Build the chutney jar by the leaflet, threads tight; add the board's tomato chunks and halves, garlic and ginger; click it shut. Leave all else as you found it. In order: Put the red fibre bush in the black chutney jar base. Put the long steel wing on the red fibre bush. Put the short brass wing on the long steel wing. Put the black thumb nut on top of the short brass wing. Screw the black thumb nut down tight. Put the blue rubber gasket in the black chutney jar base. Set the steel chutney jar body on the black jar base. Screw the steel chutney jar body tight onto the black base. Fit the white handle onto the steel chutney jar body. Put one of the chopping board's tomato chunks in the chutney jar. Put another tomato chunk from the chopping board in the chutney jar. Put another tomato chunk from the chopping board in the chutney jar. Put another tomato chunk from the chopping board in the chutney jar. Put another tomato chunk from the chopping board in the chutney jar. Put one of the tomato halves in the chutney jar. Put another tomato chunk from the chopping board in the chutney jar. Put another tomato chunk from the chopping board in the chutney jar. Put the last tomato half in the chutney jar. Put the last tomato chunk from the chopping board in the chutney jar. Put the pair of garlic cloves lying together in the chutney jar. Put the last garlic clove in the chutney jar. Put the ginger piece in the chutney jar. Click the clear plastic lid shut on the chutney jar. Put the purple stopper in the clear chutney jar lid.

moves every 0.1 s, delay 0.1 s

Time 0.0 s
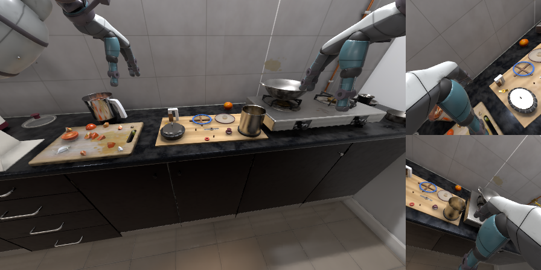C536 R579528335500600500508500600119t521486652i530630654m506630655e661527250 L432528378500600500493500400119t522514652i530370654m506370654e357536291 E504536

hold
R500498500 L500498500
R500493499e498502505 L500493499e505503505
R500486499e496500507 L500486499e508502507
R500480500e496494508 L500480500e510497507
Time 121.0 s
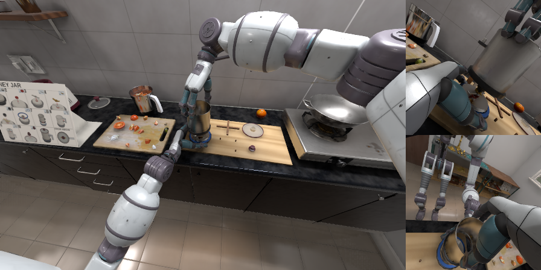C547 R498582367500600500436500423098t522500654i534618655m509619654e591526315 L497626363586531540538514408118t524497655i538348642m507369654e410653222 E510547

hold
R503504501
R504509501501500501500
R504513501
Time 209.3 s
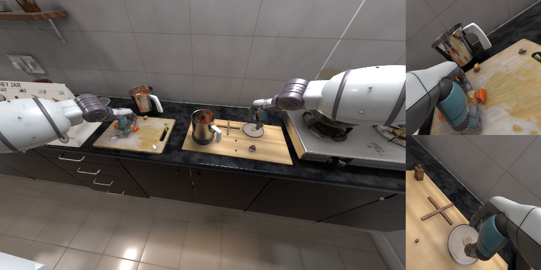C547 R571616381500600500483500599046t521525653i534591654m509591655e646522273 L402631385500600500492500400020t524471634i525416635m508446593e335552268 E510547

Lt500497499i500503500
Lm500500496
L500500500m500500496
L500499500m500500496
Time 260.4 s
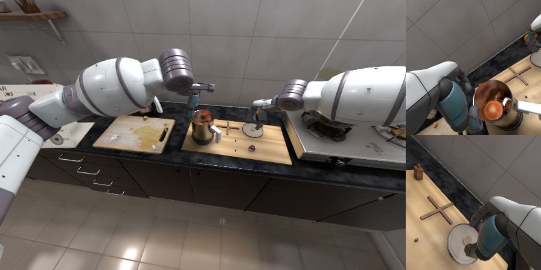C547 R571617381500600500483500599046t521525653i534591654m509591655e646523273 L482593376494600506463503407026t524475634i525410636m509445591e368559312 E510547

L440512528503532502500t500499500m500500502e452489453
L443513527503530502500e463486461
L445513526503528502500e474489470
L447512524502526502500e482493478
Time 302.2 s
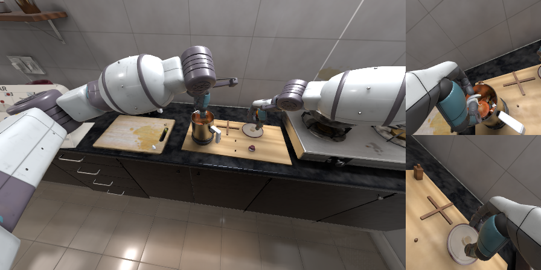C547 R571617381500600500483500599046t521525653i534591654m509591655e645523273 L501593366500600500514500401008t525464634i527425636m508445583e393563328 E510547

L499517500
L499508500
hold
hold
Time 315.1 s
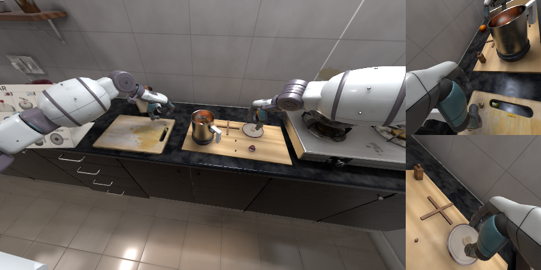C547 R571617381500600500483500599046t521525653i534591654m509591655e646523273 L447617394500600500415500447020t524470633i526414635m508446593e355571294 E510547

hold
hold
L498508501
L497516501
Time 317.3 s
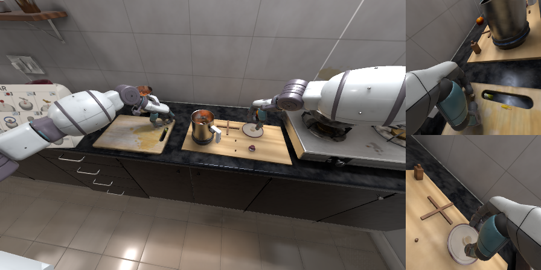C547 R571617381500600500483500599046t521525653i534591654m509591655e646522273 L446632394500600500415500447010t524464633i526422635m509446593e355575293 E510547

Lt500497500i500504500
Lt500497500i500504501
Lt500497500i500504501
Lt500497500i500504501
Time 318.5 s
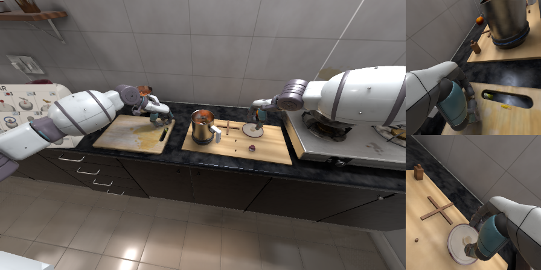C547 R571617381500600500483500599046t521525653i534591654m509591655e646522273 L446632394500600500415500447001t524460633i527430635m509447587e355575293 E510547

L500499500
L500494500m500499497
L501486500
L505471498t500496499m500499498
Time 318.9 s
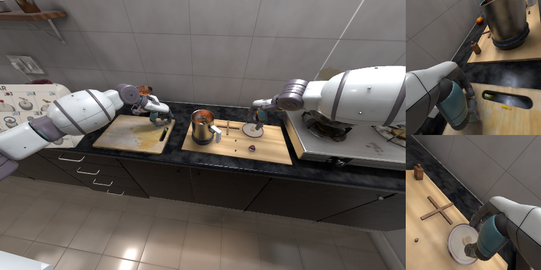C547 R571617381500600500483500599046t521525653i534591654m509591655e646522273 L447629393500600500415500447000t524458633i527431635m509446584e355574293 E510547

L512458495t500497499
L526452488m500500501
L539453482e507488514
L546454479
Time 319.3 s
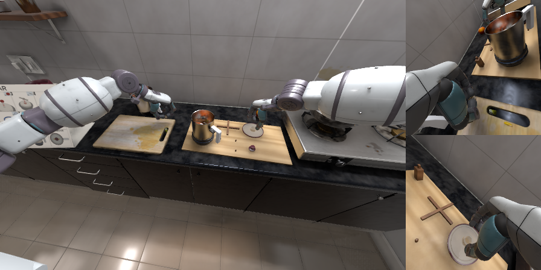C547 R571617381500600500483500599046t521525653i534591654m509591655e646523273 L459608388500600501415500447000t524457633i527431635m509446584e356570297 E510547

L548454478
L548457477
L549460477
L553471475i500503499e525496526
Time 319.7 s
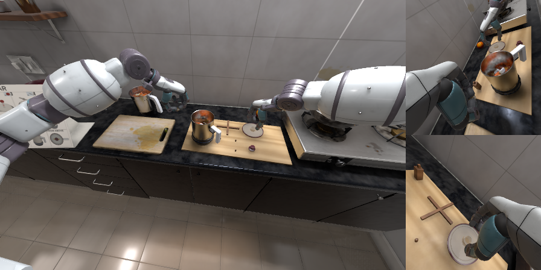C547 R571617381500600500483500599046t521525653i534591654m509591655e646522273 L476593379500600501415500447000t524457633i527431635m509445585e364567306 E510547

L557483473e528500526
L555497474t500497499m500500499e528506523
L547507478e526510519
L528519487e515512508
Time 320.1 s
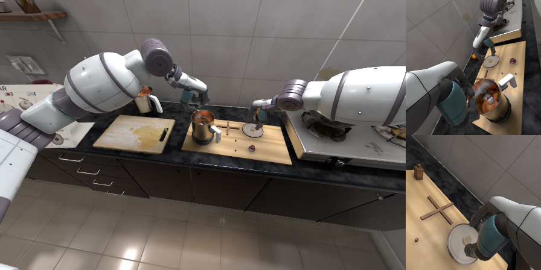C547 R571617381500600500483500599046t521525653i534591654m509591655e646522273 L499590368499600500415500447000t524457633i527431636m509445584e375569315 E510547

L510525494
L500519499
L499508500
Lm500500501
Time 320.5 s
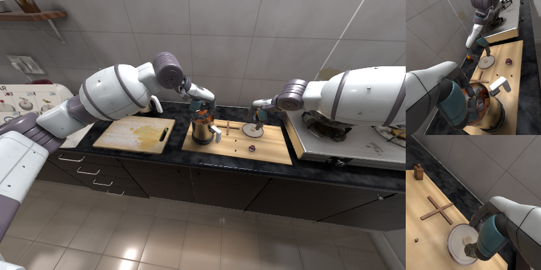C547 R571617381500600500483500599046t521525653i534591654m509591655e646523273 L502597367500600500415500447000t524457633i527431636m509446584e377572315 E510547

hold
hold
hold
R500504500 Lt500499500i500501500
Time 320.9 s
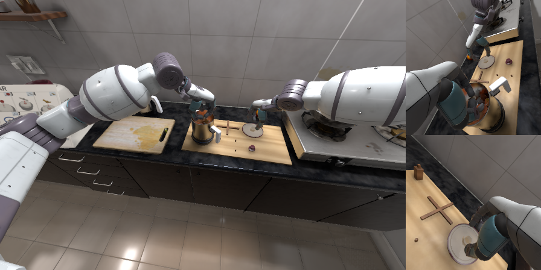C547 R571617381500600500483500599046t521525653i534591654m509591655e646523273 L502597367500600500415500447000t524457633i527431636m509446584e377572315 E510547

R501508501 L499501500t501500500i500501500
R502511501 Lt500501500i500499500
R501510501 L500499501
R500508501 L497489501t500502500i500498500
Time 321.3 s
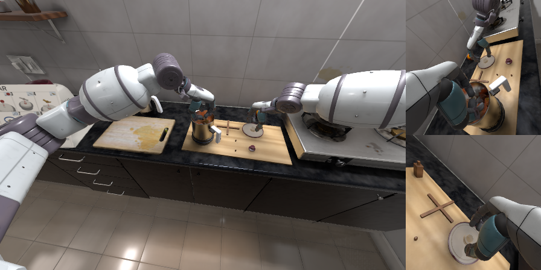C547 R571621382500600500483500599046t521525653i534591654m509591655e646525273 L501597367500600500415500447000t524458633i527430636m509446585e377572315 E510547

R500508500 L491478501t500503500i499495500m500500502
R500508500 L479475501500497500500t500506500i499492500m500500505
R500508499 L467481501500494500500t500509501i499490499m500500506
R500505500 L453487502500490500500t500506500m500501504
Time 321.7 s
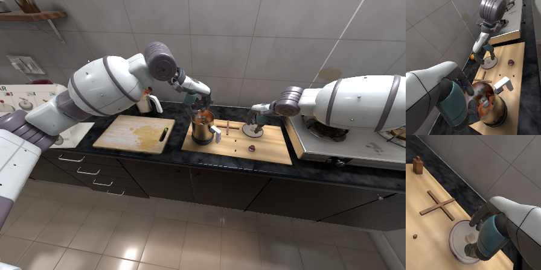C547 R571625382500600500483500599046t521525653i534591654m509591655e645527274 L493588368500600501418500443009t524464633i526423636m509446589e371568312 E510547

L442493502499487500500t500502500m500500504e459484466
R499500500 L437495502499485500500e457482461
L437495501500485500500e459481458
L438495501500486500500e462481457
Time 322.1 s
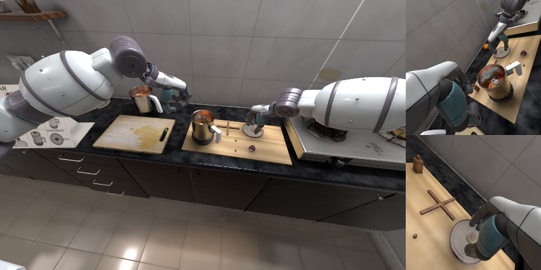C547 R571625382500600500483500599046t521525653i534591654m509591655e646527274 L465585369500600500433500426013t524465633i526419635m509446593e354561297 E510547

L438494502500486500500e466479457
L438496502499485500500e469478457
L442495502500486500500
L463497501500491501500
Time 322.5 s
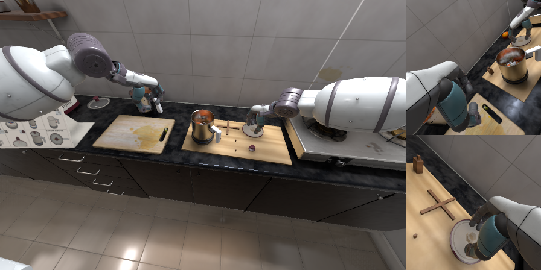C547 R571625382500600500483500599046t521525653i534591654m509591655e646527274 L442583369501600500448501415013t524465633i526419635m509446593e340551278 E510547

L487499500500497501500
hold
hold
hold
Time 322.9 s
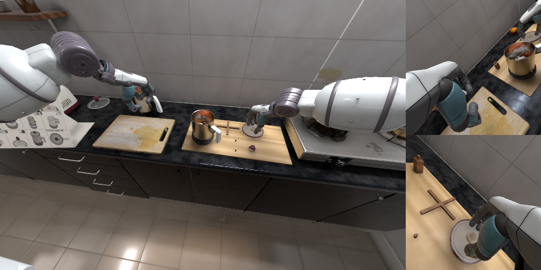C547 R571625382500600500483500599046t521525653i534591654m509591655e645527274 L439583369500600500450500413013t524465633i526419635m509446593e338550276 E510547

hold
hold
L499500500
R500500500
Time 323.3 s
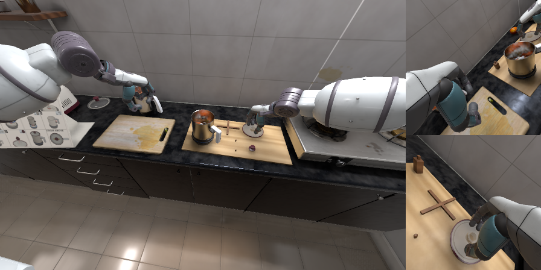C547 R571625382500600500483500599046t521525653i534591654m509591655e646527274 L439583369500600500450500413013t524465633i526419635m509446593e339550276 E510547

L500500500
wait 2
Rt500505500i500497500m500496500
Rt500506500i500496500m500495500
R500500500t500506500i500496500m500495500
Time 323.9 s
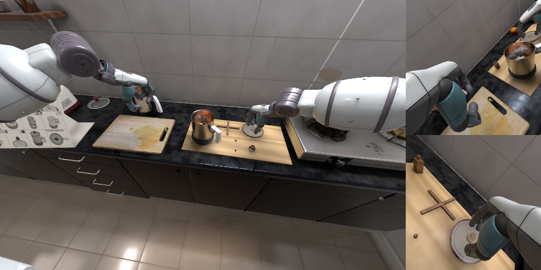C547 R571625382500600500483500599042t521527653i534590654m509589655e646527274 L439583369500600500450500413013t524465633i526419635m509446593e339550276 E510547

Rt500505500i500496500m500495500
Rt500505500i500496500m500495500
Rt500504500i500496500m500495500
Rt500504500i500496500m500495500
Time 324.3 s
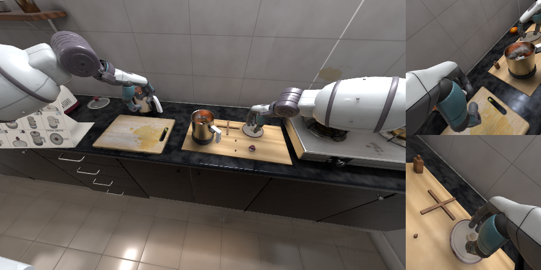C547 R571625382500600500483500599029t521534653i534584654m509582655e646527274 L439583369500600500450500413013t524465633i526419635m509446593e339550276 E510547

Rt500504500i500496500m500495500
Rt500500499i500496501m500500499
Ri500496500m500500499
Ri500495500
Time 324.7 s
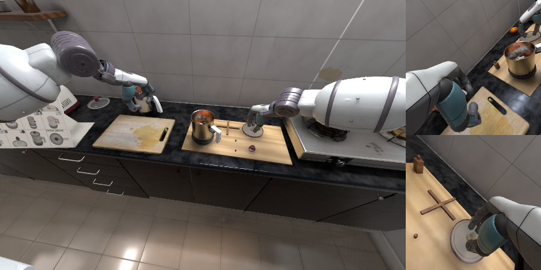C547 R571625382500600500483500599026t521534653i534580655m509581655e646527274 L439583369500600500450500413013t524465633i526419635m509446593e339550276 E510547

Ri500493499
Rt500505499i499497499m500498499
Rt501514497i499495498m500495498
Rt502521494i498493497m500492497
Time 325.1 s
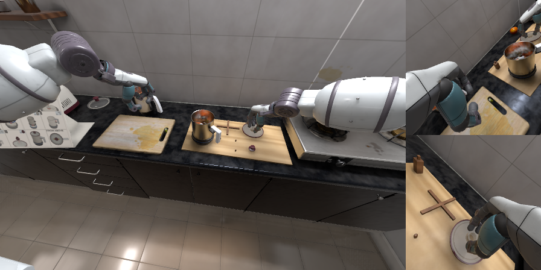C547 R571625382500600500483500599024t521535653i534577655m509580654e646527274 L439583369500600500450500413013t524465633i526419635m509446593e339550276 E510547

Rt503521494i499491497m500492497
R500496500t502515497i499492498m500494498e500494499
R500490500t502514497
R497479500m499493498
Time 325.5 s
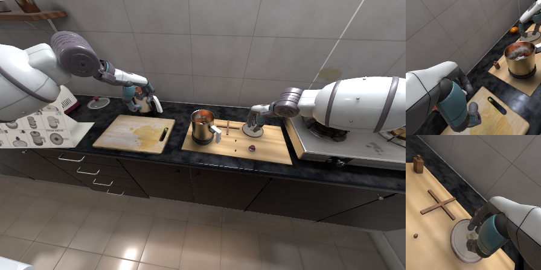C547 R571624382500600500483500599022t521537653i534577654m509580654e645526274 L439583369500600500450500413013t524465633i526419635m509446593e338550276 E510547

R493468498
R491459498t502515496e499479497
R490458498t502514496m500494498e497475497
R488460498
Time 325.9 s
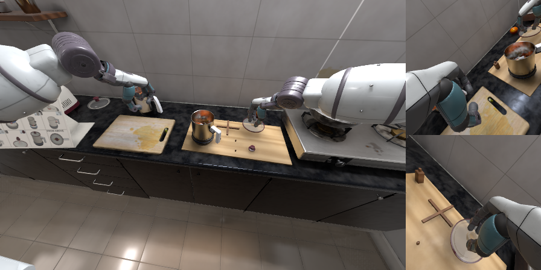C547 R568610381500600500483500599021t521537653i534577655m508580654e645518272 L439583369500600500450500413013t524465633i526419635m509446593e338550276 E510547

R484462498
R474469495
R461474493e486482512
R451479491e479481519
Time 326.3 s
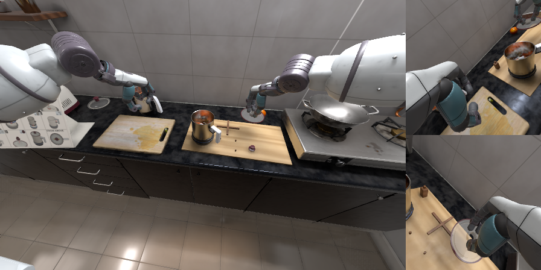C547 R559595379500600500483500599021t521536653i534577655m509580654e642511275 L439583369500600500450500413013t524465633i526419635m509446593e338550276 E510547

R444481490e474481523
R443483489t503517495i498491497m500493497e473485524
R443483489500499500500t503519494i498490497m500492497e471486524
R444483490t503521493i498489496m500491496e469486524
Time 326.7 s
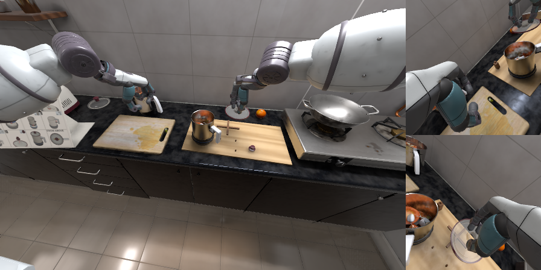C547 R533586375500600500483500599021t522537653i534577655m509580654e631504284 L439583369500600500450500413013t524465633i526419635m509446593e339550276 E510547

R444485489e464485525
R444485490e464484523
R446489490m499491497e463489523
R455498491t500507499i499496500m499496500e468495520
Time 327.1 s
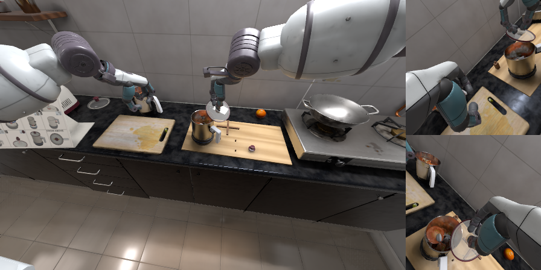C547 R512581371500600500483500598000t524553647i532568651m509572650e616498295 L439583369500600500450500413013t524465633i526419635m509446593e339550276 E510547

R468509494500500500500t498484506i501508503m500507504e475502517
R483514497t498487506i501504503m501504504e486505511
R493509499t498492504i501501502m501501503
R499504499t499502501
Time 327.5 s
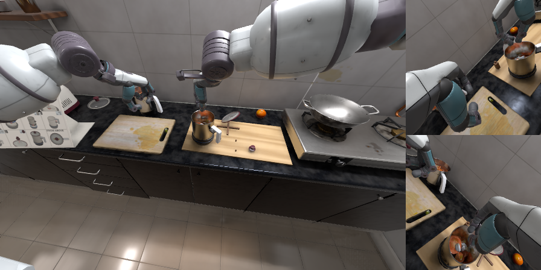C547 R500584369500600500483500599011t522543653i533573654m509575654e609499300 L439583369500600500450500413013t524465633i526419635m509446593e339550276 E510547

Rt500505500i500495500m500495500
Rt500505500i500495500m500495500
Rt500504500i500495500m500495500
Rt500504500i500496500m500495500
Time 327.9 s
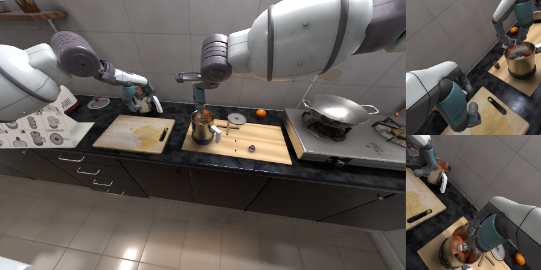C547 R500584369500600500483500598000t521548653i534567655m509569654e609499300 L439583369500600500450500413013t524465633i526419635m509446593e339550276 E510547

Ri500499500m500498500
Rt501509497i499495498m499496498
Rt502517493i498490496m499492496
Rt503522491i497488495m499490495
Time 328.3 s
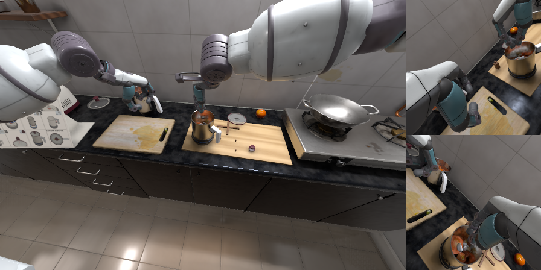C547 R500584369500600500483500598000t521552652i533564654m509565654e609499300 L439583369500600500450500413013t524465633i526419635m509446593e339550276 E510547

Rt502513495i498492497m500494497
Rt501505499i499496499m500498500 Lt500501502i499496502m500500501
Rt500498500i501500500m500502501 Lt500515513i498479507m499494515
Lt500543517i499454507m497466541
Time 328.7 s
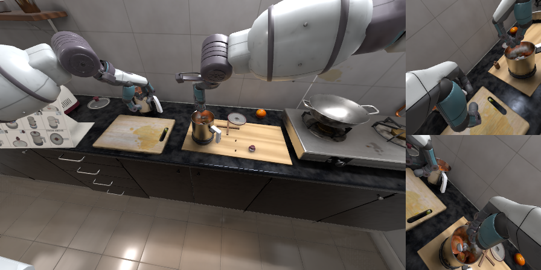C547 R500584369500600500483500598000t521552652i534564655m509565654e609499300 L439583369500600500450500413027t524473641i524407640m508444601e339550276 E510547

Lt498567502i503436497m497427543
Lt496560488i506444489m498406524
Rt500501500 Lt497539481i505465487m500426500
Ri499499500m500499500 Lt499516486
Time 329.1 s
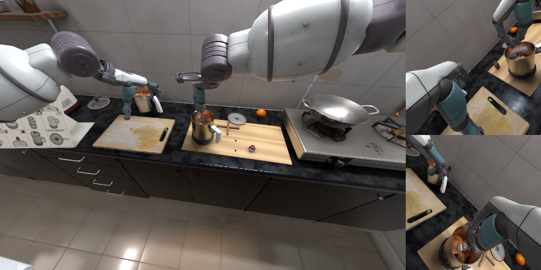C547 R500584369500600500483500598000t521551652i534564654m509565654e609499300 L439583369500600500450500413119t521541635i529342632m506348635e339550276 E510547

Rt500502500i499498500 Lm500486493
Lt500503497m500495498
Lm500497499
R503491499t500499500i500501500m500502500 Lt500496502i500503503m500502503
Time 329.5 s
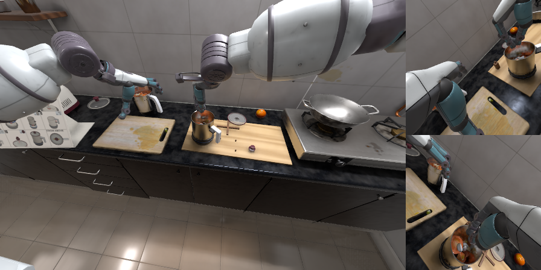C547 R500584369500600500483500598000t521551652i534564655m509565654e609499300 L439583369500600500450500413119t521544630i529340630m506340632e339550276 E510547

R510476498t500488501i501512501m501513501 Lt501493507i500507507m500507507
R516464498t500475501i502524501m500520501e514482483 Lt500490510i500510510m500510510
R519461497t500473500i500524500m500526500e515481481 Lt500488509i501511510m500511510
R524462495501502503500t500481500i499520499e524486476 L509496502500502500500t500488508i501512509m500511509
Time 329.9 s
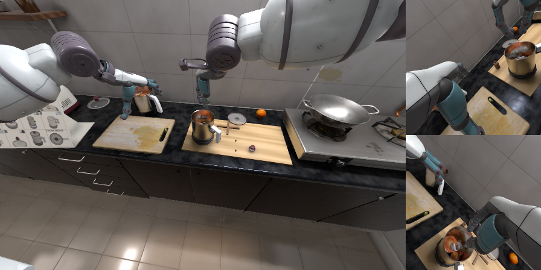C547 R507570368500600501483499599039t521528653i535586655m509588655e614493294 L439583369500600500450500414119t521533640i530351641m506351643e339550276 E510547

R531464494502505508500e538496469 L524490508500507500500i500512508m500511508
R539465494504507513500e546504462 L536485513500510500500i500511508m500511508
R543466494505507516500e551510456 L541483515500511501500t500497502i500504503m500506504
R545467492505508516500e550515454 L541484514500511501500t500498501i500504502m500504502
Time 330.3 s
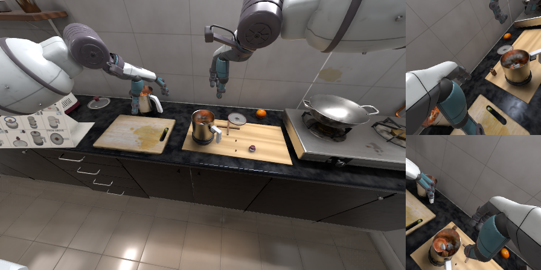C547 R520556365484598507492492599051t521522653i534594655m509594654e632493278 L451578373500600500440500420119t522525645i530362649m506362651e347555289 E510547

R543467490505508516500e545516453 L540483512500511500500t500497502i500502501
R542467490504508516500e541517452 L538484512500510500500t500497502m500502501
R542468491504508516500e536517452 L537484513500510500500t500499499i500505502m500503501
R543468492505508515500 L538485514500511500500t500502498i500501500m500501500
